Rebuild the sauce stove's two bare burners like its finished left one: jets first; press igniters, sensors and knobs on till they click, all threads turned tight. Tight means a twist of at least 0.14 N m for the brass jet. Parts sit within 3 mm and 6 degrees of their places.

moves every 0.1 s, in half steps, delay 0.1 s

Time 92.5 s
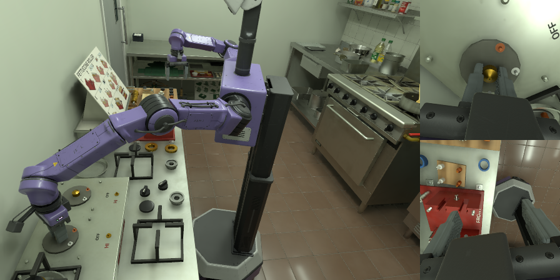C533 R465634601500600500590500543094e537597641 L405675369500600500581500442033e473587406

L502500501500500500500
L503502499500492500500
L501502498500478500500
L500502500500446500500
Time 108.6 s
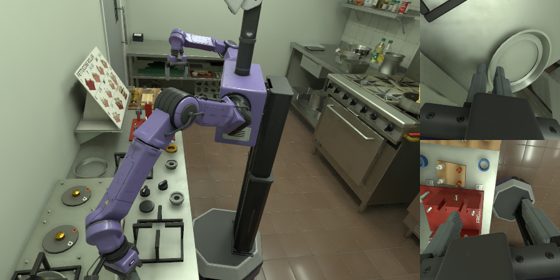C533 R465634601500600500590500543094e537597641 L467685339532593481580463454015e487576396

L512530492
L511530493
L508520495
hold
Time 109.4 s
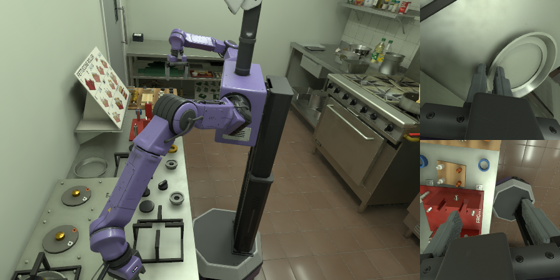C533 R465634601500600500590500543094e537597641 L469691337533592481580462454015e486579395

hold
hold
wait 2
L499480502500502500500
L499456504500506500500
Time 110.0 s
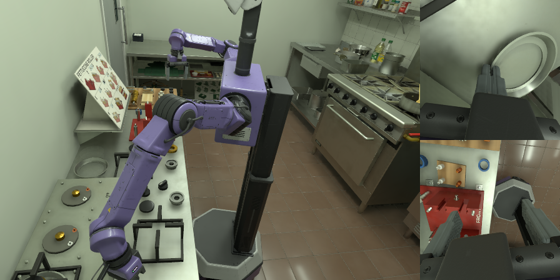C533 R465634601500600500590500543094e537597641 L469691337533592481580462454003e486579395

L491424514500512500500e508440529
L481406527501518498500
L468406544501528498500
L459422557501536498500
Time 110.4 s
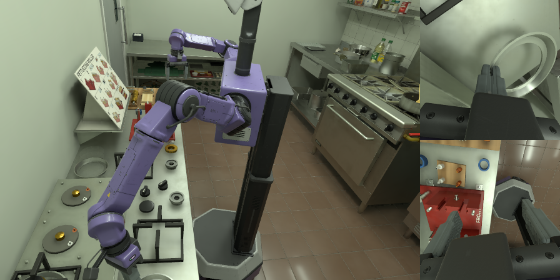C533 R465634601500600500590500543094e537597640 L467679340531593478577462448003e487571399

L450444571500544500500
L441462582500546500500
L431472592500546500500
L423478595500546500500
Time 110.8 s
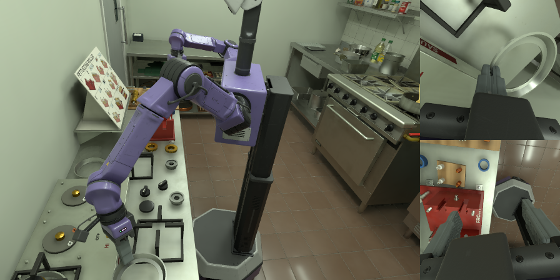C533 R465634601500600500590500543094e537597640 L459669352525592471562462431003e489560408

L414482591500546500500
L408484585500546500500
L400484578500546500500
L395484569500546500500
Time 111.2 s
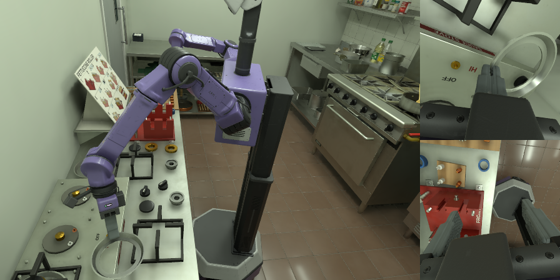C533 R465634601500600500590500543094e537597640 L445666367517592465541461417003e486556417

L387484560500548500500
L384486552502548501500
L387490545502548501500
L395496539502546501500
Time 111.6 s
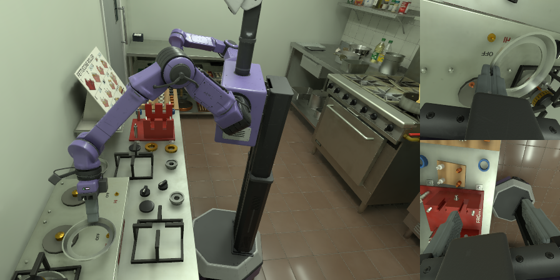C533 R465634601500600500590500543094e537597641 L426664377507592462517462409003e483558420

L406510533500542500500
L418520529499536502500e472540489
L439534520499526502500
L461538513499516502500
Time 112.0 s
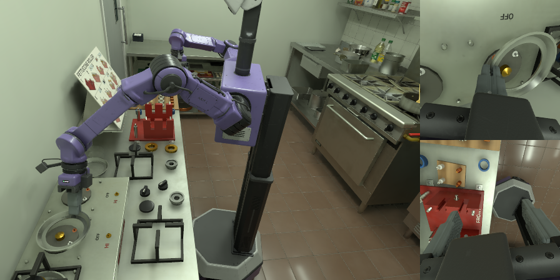C533 R465634601500600500590500543094e537597641 L411665383498592462495462408003e478563420

L481530506
hold
hold
L502500501
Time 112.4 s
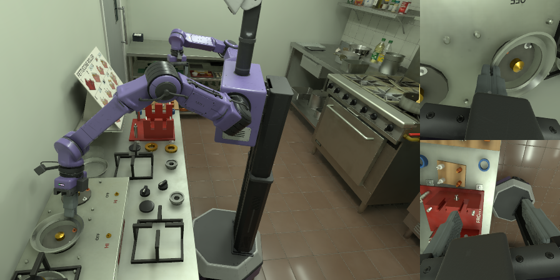C533 R465634601500600500590500543094e537597641 L407670384496592462491462408003e475568419

hold
hold
L501506498499502502500
L501514498
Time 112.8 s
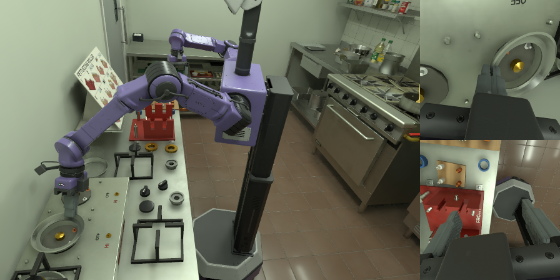C533 R465634601500600500590500543094e537597641 L407670384496592462491462408003e475568419

L503520499
L502522501
L500524500
L500522500
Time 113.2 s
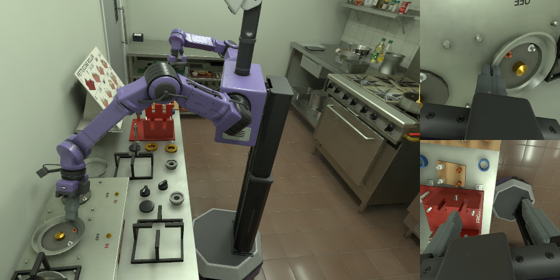C533 R465634601500600500590500543094e537597641 L407673384495592462490461408003e474569419

L500516500
hold
hold
L500502500502500501500
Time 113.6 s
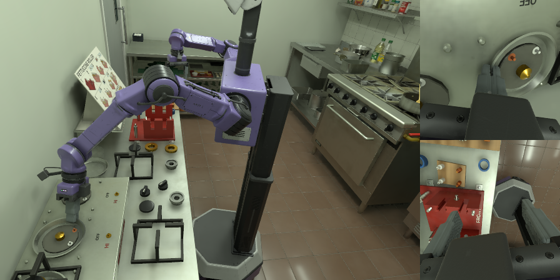C533 R465634601500600500590500543094e537597641 L407676384495592462490461408003e473571419

hold
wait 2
L500502500502500501512
hold
hold
